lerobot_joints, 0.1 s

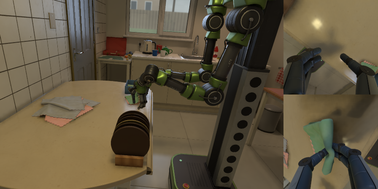R joints 1 -8 103 28 -36 149, 552 -180 831, 37 12 -92, -88 -27 -38, 1, tips 0 -10 146, 12 8 146, -12 8 146. L joints 3 5 107 36 -79 133, 549 163 906, 9 -10 -99, 66 -74 14, 48, tips 0 33 145, 12 -32 147, -12 -32 147. Torso joints 656. Base. Camera 490 1120 1342, 4 -93 -36, -100 -6 6
{"right_j1.pos": 0.7, "right_j2.pos": -8.5, "right_j3.pos": 102.9, "right_j4.pos": 27.6, "right_j5.pos": -36.1, "right_j6.pos": 148.8, "right_grip.pos": 1, "right_thumb_x.pos": 0.0, "right_thumb_y.pos": -10.0, "right_thumb_z.pos": 145.7, "right_index_x.pos": 11.5, "right_index_y.pos": 7.9, "right_index_z.pos": 146.5, "right_middle_x.pos": -11.5, "right_middle_y.pos": 8.0, "right_middle_z.pos": 146.3, "left_j1.pos": 2.6, "left_j2.pos": 4.8, "left_j3.pos": 106.7, "left_j4.pos": 36.0, "left_j5.pos": -79.2, "left_j6.pos": 132.8, "left_grip.pos": 38, "left_thumb_x.pos": 0.0, "left_thumb_y.pos": 33.1, "left_thumb_z.pos": 145.2, "left_index_x.pos": 11.5, "left_index_y.pos": -32.3, "left_index_z.pos": 146.6, "left_middle_x.pos": -11.5, "left_middle_y.pos": -31.8, "left_middle_z.pos": 146.8, "t1.pos": 656.4, "forward.pos": 0.0, "left.pos": 0.0, "turn_left.pos": 0.0}

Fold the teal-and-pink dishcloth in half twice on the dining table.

{"right_j1.pos": 1.6, "right_j2.pos": -10.3, "right_j3.pos": 102.6, "right_j4.pos": 31.7, "right_j5.pos": -33.5, "right_j6.pos": 144.6, "right_grip.pos": 0, "right_thumb_x.pos": 0.0, "right_thumb_y.pos": 17.0, "right_thumb_z.pos": 129.4, "right_index_x.pos": 11.5, "right_index_y.pos": -13.4, "right_index_z.pos": 135.7, "right_middle_x.pos": -11.5, "right_middle_y.pos": -12.6, "right_middle_z.pos": 135.7, "left_j1.pos": 2.6, "left_j2.pos": 4.8, "left_j3.pos": 106.7, "left_j4.pos": 36.0, "left_j5.pos": -79.2, "left_j6.pos": 132.8, "left_grip.pos": 38, "left_thumb_x.pos": 0.0, "left_thumb_y.pos": 32.9, "left_thumb_z.pos": 145.2, "left_index_x.pos": 11.5, "left_index_y.pos": -32.4, "left_index_z.pos": 146.5, "left_middle_x.pos": -11.5, "left_middle_y.pos": -32.1, "left_middle_z.pos": 146.8, "t1.pos": 656.4, "forward.pos": -0.1, "left.pos": 0.0, "turn_left.pos": 0.0}
